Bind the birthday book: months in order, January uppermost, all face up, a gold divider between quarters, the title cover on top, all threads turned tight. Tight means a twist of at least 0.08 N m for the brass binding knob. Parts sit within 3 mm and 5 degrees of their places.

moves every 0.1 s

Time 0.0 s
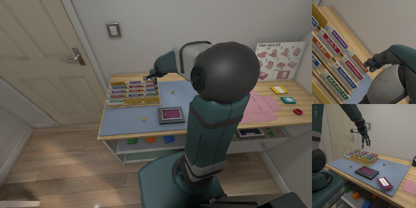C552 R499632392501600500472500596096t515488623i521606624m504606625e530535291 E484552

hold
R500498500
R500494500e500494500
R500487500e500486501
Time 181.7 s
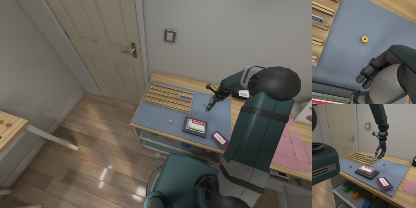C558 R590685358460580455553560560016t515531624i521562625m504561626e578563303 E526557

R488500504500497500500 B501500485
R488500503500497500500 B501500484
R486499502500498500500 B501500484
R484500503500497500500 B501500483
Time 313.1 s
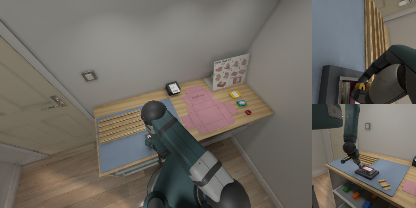C558 R495739315514593534409498542003t516535623i516562624m507544568e501603305 E526557

R504499507472545521500t500510497i501487496m500500497
R505500505476547524500
R507501503481547528500m500500497
R509502501486546531500
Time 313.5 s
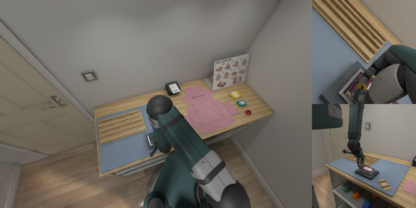C558 R495739315487599496458498591003t516535623i516562624m507544565e507601309 E526557

R510503499491543536500
R510504497495538537500m500501499
R508503497498522525500
R505502498499508509500
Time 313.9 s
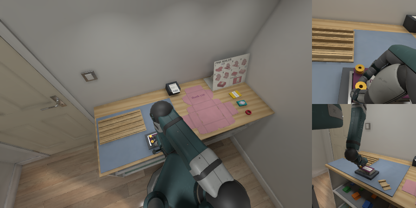C558 R495739315442582505508500600004t517534624i516561624m507545563e509616311 E526557

hold
hold
Rt498509497i501491497
R502501499500498497500t499503499i500497499
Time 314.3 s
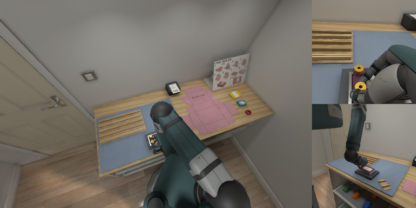C558 R496739315441581505509500600005t518533624i516561624m507545563e509616311 E526557

R500499500500488485500t500499500i500501500
R498497500501476473500t500497500i500504500
R496497500504466467500
R495497500508459466500i500501500
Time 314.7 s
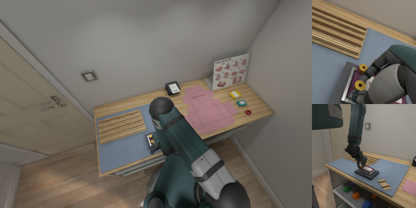C558 R495739315472596495476499597010t518531624i515565625m507545563e508605310 E526557

R494497499514455469500
R494499497518454473500t497498501i500500501m499499508
R496500495523454477500
R498501493528456480500t498500500i500501500m499499510
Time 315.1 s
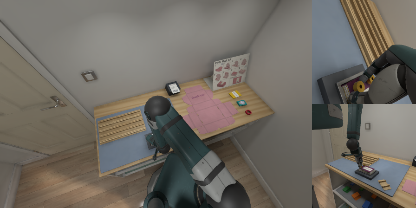C558 R495739315512598518419499559012t516529625i515566626m506544569e503600306 E526557

R499503493532460484500t499506499i500495499m500500505
R500503493533467488500t500504500i500495500m500500504
R501502495522480493500t500504499i500496499m500500501
R501501498507494498500t501508498i501492498m500500498
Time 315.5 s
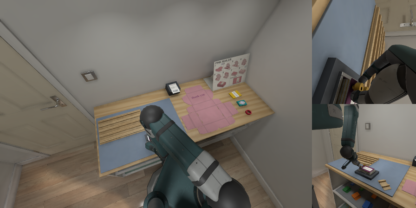C558 R495739314510578562401500515007t515532624i515564626m506543574e499612304 E526557

R500499503489510504500t501509497m500500497
R499498505475523508500i501492498m500500497
R500497506469533512500i501491497m500500497
R502498507468541516500t500509497i501489496m500500497
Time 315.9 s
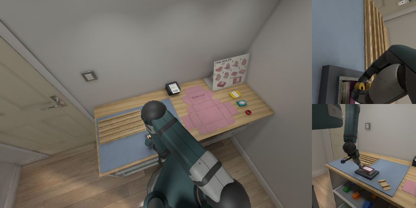C558 R495739315514593533410498543004t516534623i516563625m506543571e501603305 E526557

R503499506472545520500i502488496m500500497
R505500504477546524500t500511497i502487496m500500497
R507501503482546528500m500500497
R508502501486545531500m500500497
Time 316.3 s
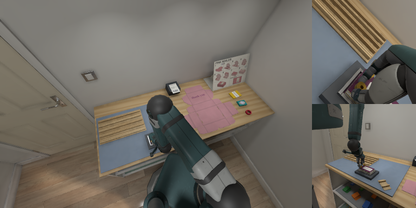C558 R495739315487599495458499591003t516535623i516563625m506544567e507601309 E526557

R508503498491543536500m500500497
R510504497496537537500
R508503497499522524500
R505502498500508509500t499511496m500501498
